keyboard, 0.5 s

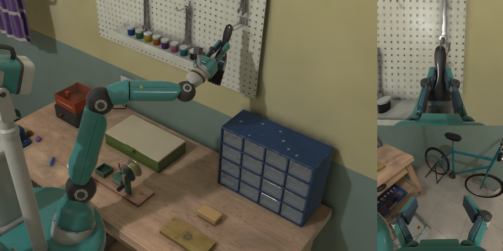R -416 1093 631, 82 56 -10, -9 -6 -99, 96. L 129 763 1539, 57 -38 73, 79 2 -61, 22. Camera 1379, 1 59 81, 100 -1 0

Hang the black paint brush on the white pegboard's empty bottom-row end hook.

L> d14 f4 w18 i11 q3 l8 x10
